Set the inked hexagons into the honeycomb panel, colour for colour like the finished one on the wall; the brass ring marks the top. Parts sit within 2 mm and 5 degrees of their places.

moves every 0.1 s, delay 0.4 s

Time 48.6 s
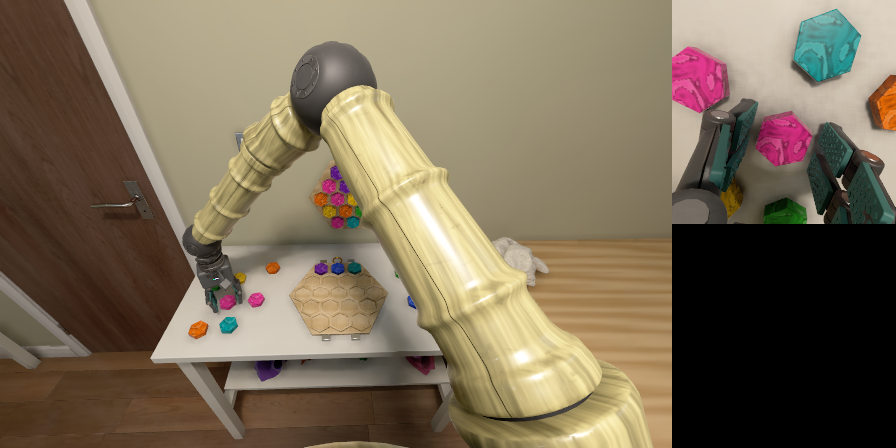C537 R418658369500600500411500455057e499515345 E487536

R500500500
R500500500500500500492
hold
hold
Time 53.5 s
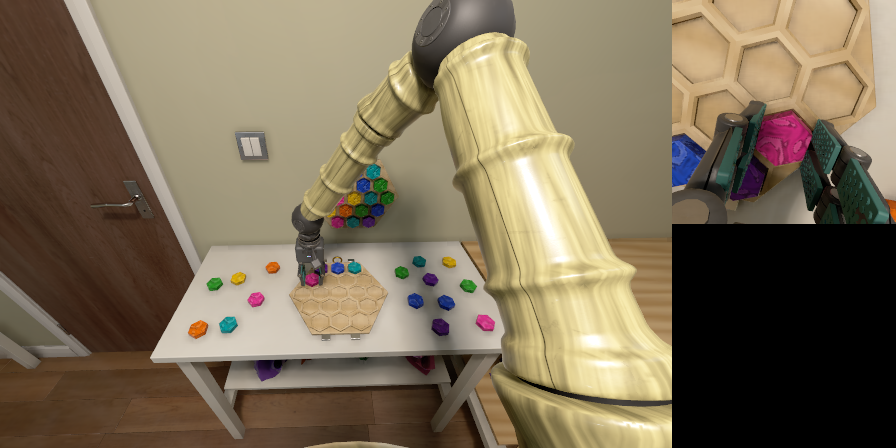C537 R480656390499600501400499496043e539501349 E487536

R500493499500500500493
R501488499
R503483500500499500500
R509483500500498500511
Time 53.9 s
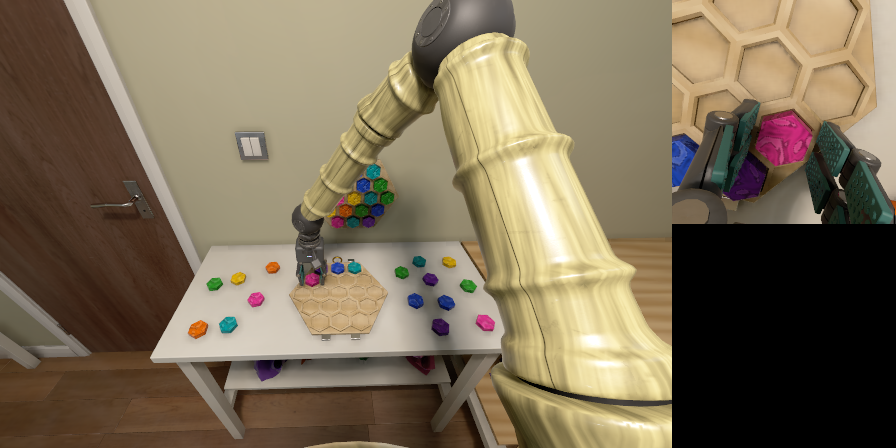C537 R480656390499600501400499496053e539501349 E487536

R520486500
R532491500500498499500e530493496
R544496501499498500500e538495497
R552499501499498500500e541496496
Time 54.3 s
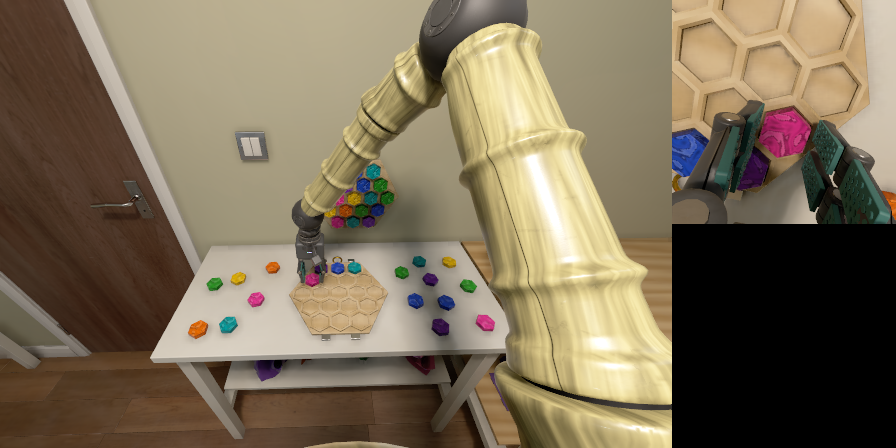C537 R481651390499600501400499496046e541498347 E487536

R556500501500498500500e542496494
R555500500500498499500e542497493
R554500501500497499500
R554500501
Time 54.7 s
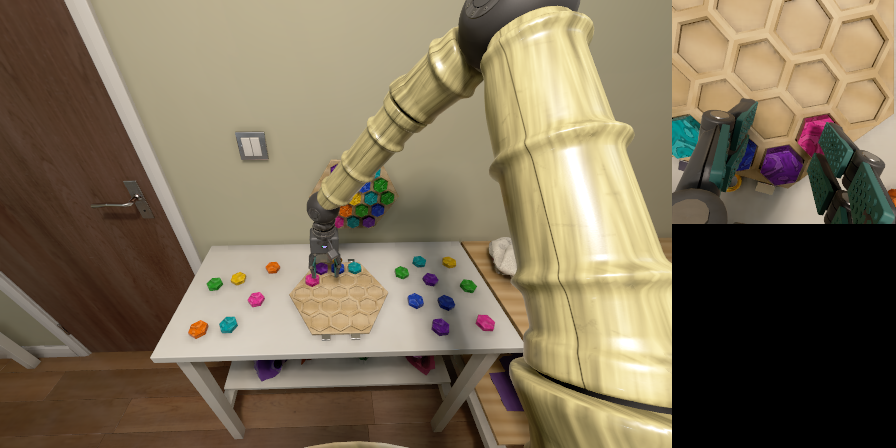C536 R494647390499600500400499493057e553495345 E487536

R556500501500498499500
R555500501500498499500e544502488
R555500501500498499500
R555500501500498500500
